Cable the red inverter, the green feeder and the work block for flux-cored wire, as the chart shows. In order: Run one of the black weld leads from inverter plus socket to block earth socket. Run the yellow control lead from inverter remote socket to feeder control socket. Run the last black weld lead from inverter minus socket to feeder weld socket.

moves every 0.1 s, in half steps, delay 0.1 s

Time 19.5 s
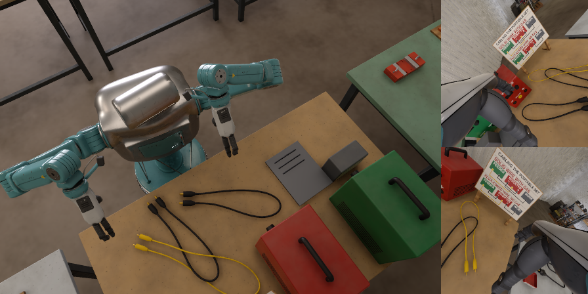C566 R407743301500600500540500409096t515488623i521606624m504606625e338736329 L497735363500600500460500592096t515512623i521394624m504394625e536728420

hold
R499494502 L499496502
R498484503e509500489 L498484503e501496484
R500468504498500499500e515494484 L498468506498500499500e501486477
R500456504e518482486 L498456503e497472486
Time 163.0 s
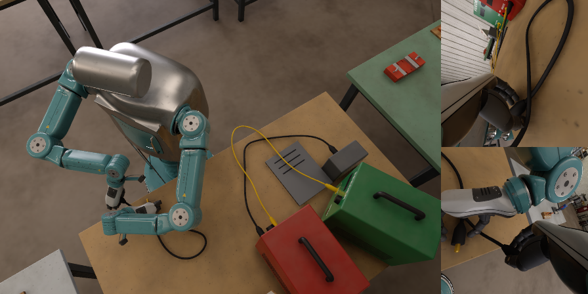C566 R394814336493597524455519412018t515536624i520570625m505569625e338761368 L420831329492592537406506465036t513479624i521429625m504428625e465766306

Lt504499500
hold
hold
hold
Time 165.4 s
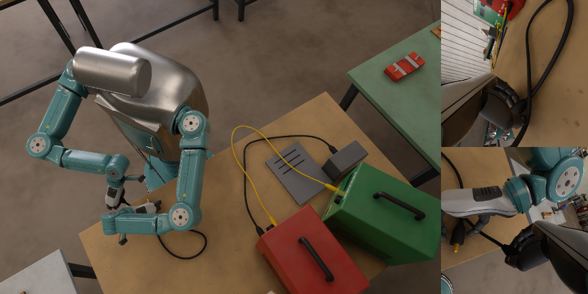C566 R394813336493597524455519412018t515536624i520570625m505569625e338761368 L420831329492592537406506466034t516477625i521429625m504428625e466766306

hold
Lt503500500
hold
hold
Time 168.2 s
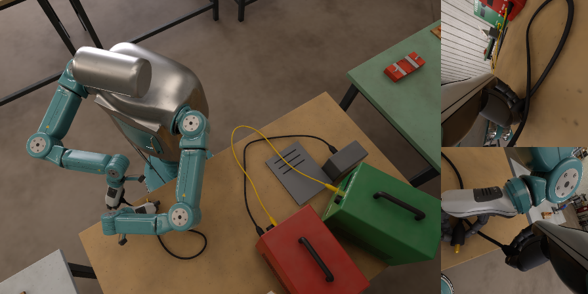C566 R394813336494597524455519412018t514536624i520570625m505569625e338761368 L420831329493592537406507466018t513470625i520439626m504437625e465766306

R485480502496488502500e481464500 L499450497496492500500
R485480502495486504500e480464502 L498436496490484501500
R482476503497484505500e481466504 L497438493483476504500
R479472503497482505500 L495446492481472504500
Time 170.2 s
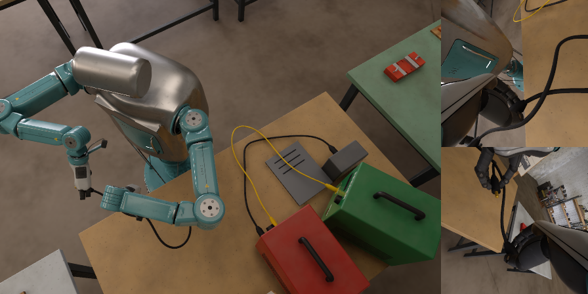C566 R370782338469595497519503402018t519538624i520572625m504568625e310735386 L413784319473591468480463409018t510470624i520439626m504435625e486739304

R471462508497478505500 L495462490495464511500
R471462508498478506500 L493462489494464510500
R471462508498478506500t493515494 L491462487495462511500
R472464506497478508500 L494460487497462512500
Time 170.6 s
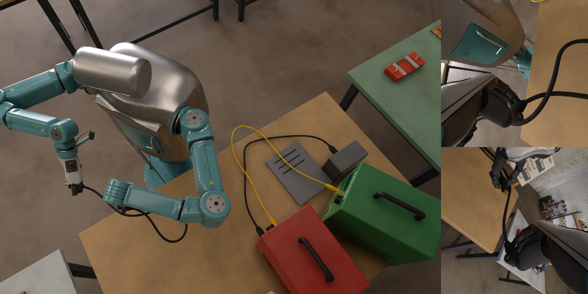C566 R364774339466593489534501406018t519538624i520573625m504568625e305732394 L412776317475587458506458409018t510469624i520439626m504435625e490735305

R472464506496478507500 L494460487499464513500
R474464507497478505500t491515494i501483496 L494462487500464514500
R474466507498478506500 L493462489504464517500
R478464505497480505500i501485497 L493462489505464518500e522482509
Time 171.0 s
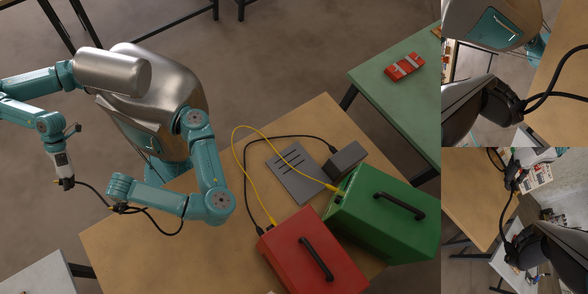C566 R359766340464591481548500412018t516537624i520572625m504569625e300730403 L411768315479585451533459415018t512470625i520439626m504436625e493732306

R479464503496480507500 L493464489505466518500e525486509
R478466505496478507500 L493464489507468519500
R478466505497478505500 L493464489507468519500
R478468505497478505500t499516494i500488497 L495464490507468519500
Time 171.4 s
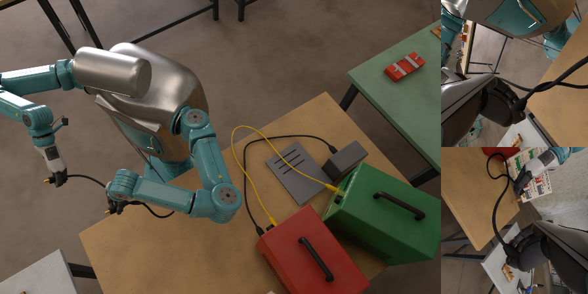C566 R354759340464589473560500420018t513537624i521570625m504569625e297729411 L409760313480584450558469425018t516470625i520438626m504437625e497730308

R479468503497478505500 L495464490507468519500
R481468504496480507500 L495464490509468520500
R479466503496480507500 L492466490510470518500
R479468503497478508500t501517494m500492497 L492464490508470517500
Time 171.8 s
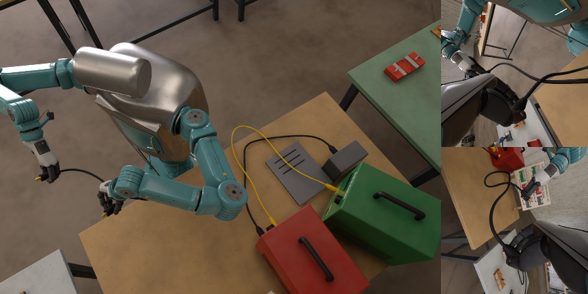C566 R350752341465587465572501430018t512536624i522570625m505569625e295729417 L408753310480584450578482439017t517470625i520438626m504438625e501729309

R482472503497480505500 L493464489507468519500
R486476503498484503500 L494466491507468519500
R486478503498488503500 L495472492507474516500
R489482503498488503500 L496476495504480512500e506488506
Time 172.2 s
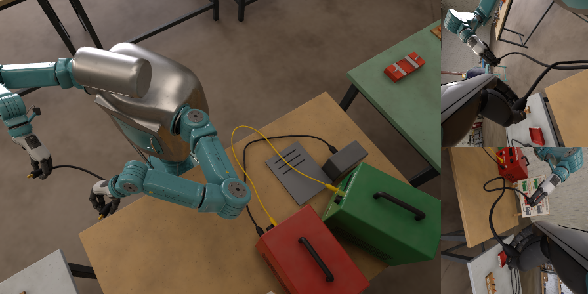C566 R346746341467585458580502441018t513536624i522570625m504569625e294729421 L406745308480585450591497458017t517470625i520438626m504438625e503727310

R492488502 L498486496e507490504
L501496498502496501500
hold
Rt501517494i499488497
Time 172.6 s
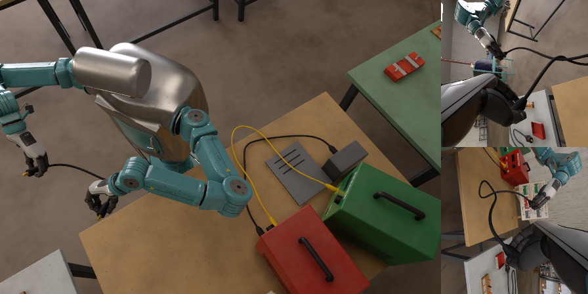C566 R344743341468584456583503445018t513536624i522570625m504569625e294729422 L406742308480584450594503467017t517470625i520438626m504438625e504725311

hold
hold
hold
hold
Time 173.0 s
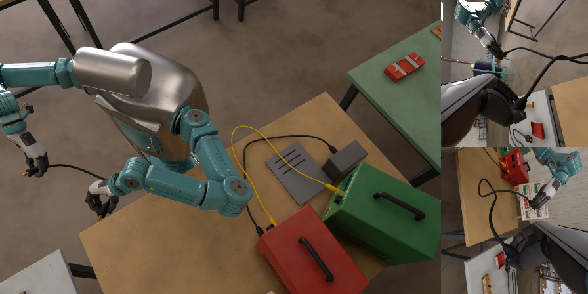C566 R344743341468584456583503445018t514536624i521570625m504569625e294729422 L406742308480585451594503467017t517470625i520438626m504438625e504725311

hold
hold
hold
hold
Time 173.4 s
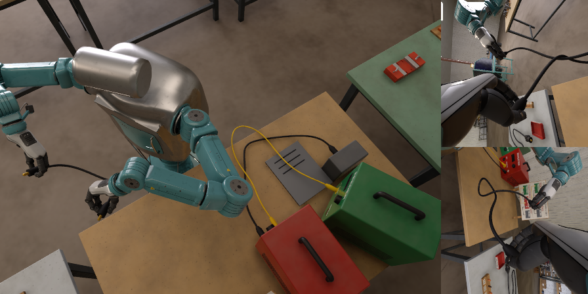C566 R344743341468584456583503445018t514536624i521570625m504569625e294729422 L406742308480585451594503467017t517470625i520438626m504438625e504725311

hold
Rt501517494
hold
R504500500 L503500499
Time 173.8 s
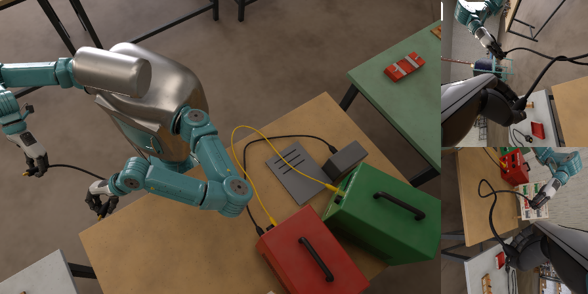C566 R344743341468584456583503445018t514536624i521570625m504569625e294729422 L406742308480585451594503467017t517470625i520438626m504438625e504725311

R524506496 L520506498501504498500t499477492
R548512492501502498500 L541514495504508498500
R578518488502504497500 L563524490506512499500
R597522485503506495500 L578530488506514499500
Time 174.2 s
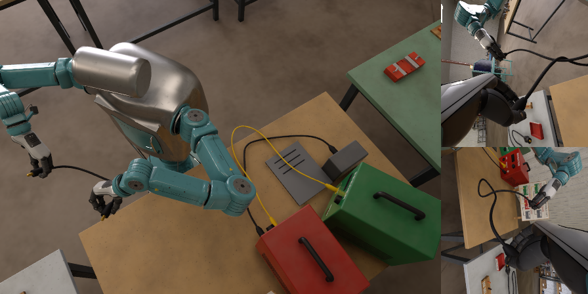C566 R349745341468584456583502444018t515536624i521570625m504568624e295728418 L410744307479585452594503465017t517470625i520438626m504438625e508728313

R604524485503508495500e533472421 L587532486507514497500
R606524486502508494500e541470420 L590532485507514497500
R606524486502506494500 L590532488507516497500
R606526486503506492500 L590534488507516497500
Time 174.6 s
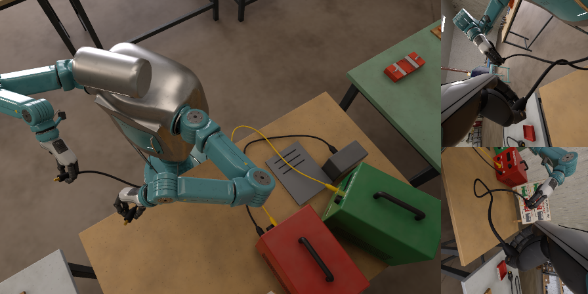C566 R370750338469586460580501439018t515536624i521570625m504568624e302723402 L427750305475587458590504456017t517470625i520438626m504438625e524736323

R605526483503508492500 L590534485508516495500
R605524483502508494500 L588534484506516494500
R604524485502506494500 L581538485505514496500
R604524485502506494500e587488434 L572546484507514497500
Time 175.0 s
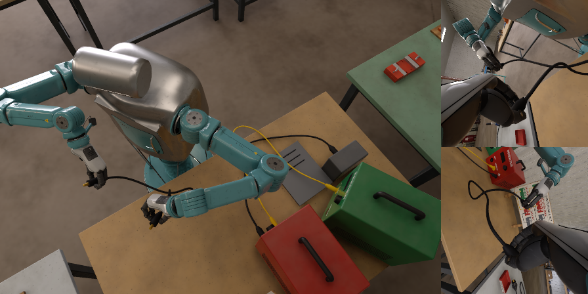C566 R392755335470588463576498435018t515536624i521570625m504568624e317719384 L446757303472590465584505446017t517470625i520438626m504438625e535740335

R604526485503506492500 L553554479507512497500
R601528483503506492500 L534564476505510496500
R584544480502506494500e581498461 L508568476502508497500
R559560473502506494500e561500475 L489570476
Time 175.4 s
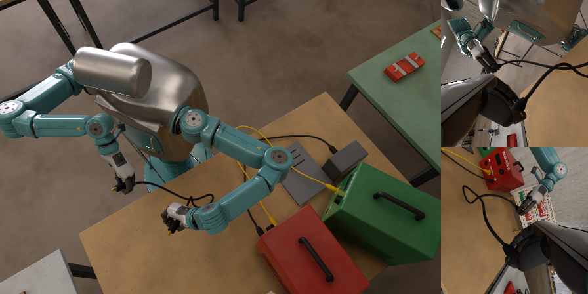C566 R414761332473590466572496431018t515536624i521570625m504568624e337718371 L458769299471591471579506439017t516470625i520438626m504438625e539741341

R523572472500504496500e524530480 L477570476501504498500e493506489
R490578470500502496500e492558483 L474570477e480508471
R473580471e476572490 L473568476501504498500
R470580472501502498500e469588492 L474568477
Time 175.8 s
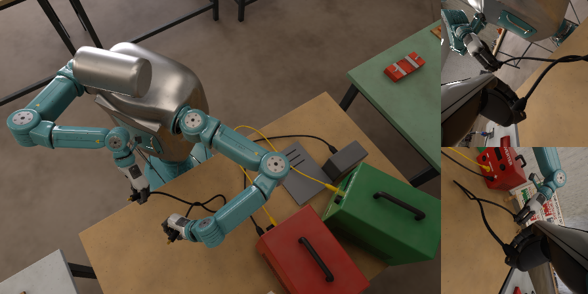C566 R421775327474591468569495428018t515536624i521570625m504568624e344723366 L454784294470592473577506437017t516470625i520438626m504438625e536743337

R472578473501502498500e473592497 L477568476500502500500
R469580474 L477568476500502500500
R471580475499500497500 L474568477501502498500
R472580473499502497500 L474568477501502498500
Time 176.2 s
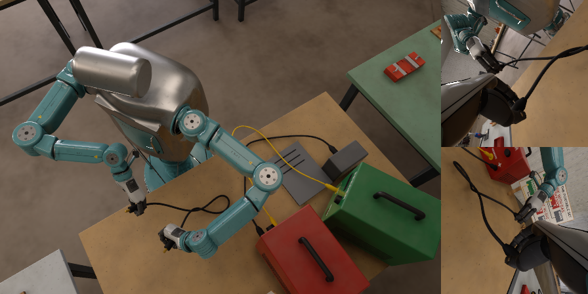C566 R415792321475592469568494427018t515536624i521570625m504568624e339741365 L449798289470592475576507435017t516470625i520438626m504438625e531745330

R472578473501502498500 L477568476500504500500e466516467
R472578473501502498500 L477566476500504500500
R471578475e489542510 L478562479
R473576476e492540509 L482560484501502498500
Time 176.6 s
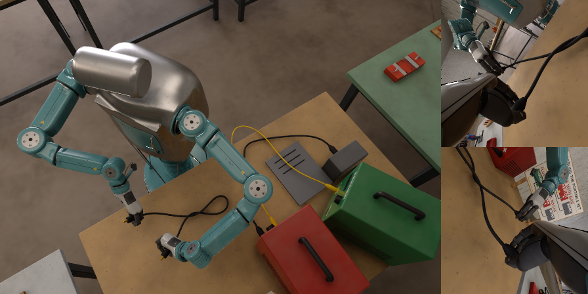C566 R409809315476592470567494426018t515536624i521570625m504568624e335752367 L444813284470592476574507433017t516470625i520438626m504438625e524749322

R480566480e496538510 L488552485
R485556486501502498500e500534507 L490544489
R489544491e501526506 L493536493
R492538495500500500500e501522506 L493530496
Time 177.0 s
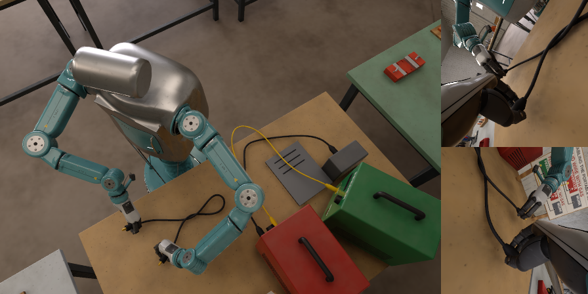C566 R405823311476593470566493426018t515536624i521570625m504568624e335760369 L441824281470593477574507433017t516470625i520438626m504438625e518754318

R495528497e502518504 L497524498
R497522498e502514504 L498518499
R498512499e502506501 L499510497
hold
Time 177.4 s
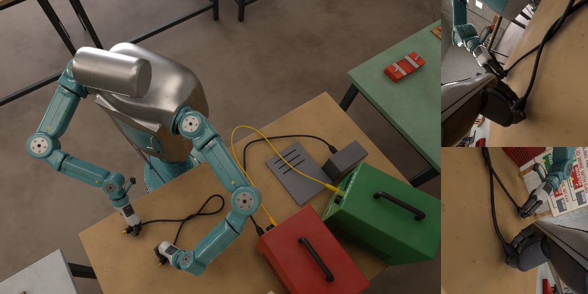C566 R404830310476593471566493425018t515536624i521570625m504568625e335764370 L440830280470593477574507433017t516470625i520438626m504438625e516757317

hold
L500500500
hold
Rt500509497i500494498m500497499 Lt499488497i500508498m500503499
Rt501500500i500499500m500499500 Lt500501500i500501500m500501500
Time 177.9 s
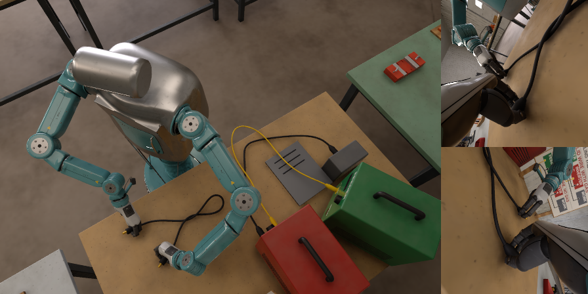C566 R404830310476593471566493425018t515536624i521570625m504568625e335764370 L440830280470593477574507433017t516470625i520438626m504438625e515757317

Rt500499500i500501500m500501500 Li500499500m500499500
Rt499499500i500501500m500502500 Lt500501500i500499500m500498500
R501500498t499498500i500501500m500503500 Lt499502500i500498500m500497500
Rt499498500i500502500m500503500 Lt499502500m500497500
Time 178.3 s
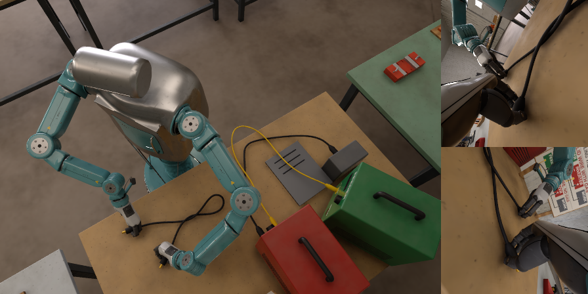C566 R404830310476593471566493425022t516534625i521573625m504569625e335764370 L440830280470593477574507433021t517472625i520435626m504437625e515757317

Rt498496500i500503500 Lt498506499i500494499m500494500
Rm500500499 Lt498506499i501494498
Rt498497499m500498500 Lt498504499
Rt499499499m500497500 Lt499500500i501499500
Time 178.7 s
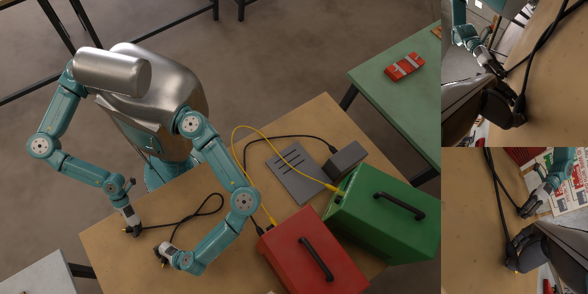C566 R404830309476593471566493425029t515530625i521576625m504572625e335764370 L440830280470593477574507433032t516477624i520430626m504431625e515757317

Rt500501500
Li500502500
Li500502500
L500502500i500502500
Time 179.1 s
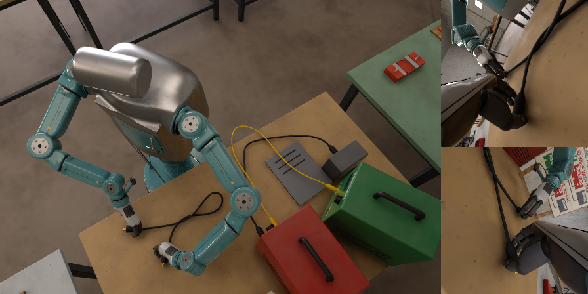C566 R404830309476593470566493426028t515530624i521577625m504569625e335764370 L440830280470593477574507433033t515477624i521428625m504430625e515757317

R500502500i500499500
hold
Ri500498499 Li500502500
hold
